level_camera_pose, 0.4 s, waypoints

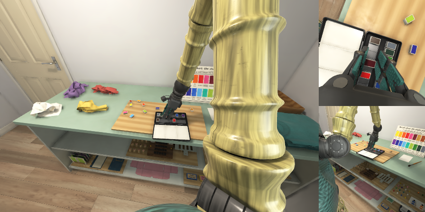R 46 502 590, -34 94 3, 6 -1 100, 29. Base. Head -40 36. Camera 572, 0 59 81, 100 0 0
R512626397466594503506499600029 B500500500 E500500

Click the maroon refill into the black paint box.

R511629397466594503506499600018
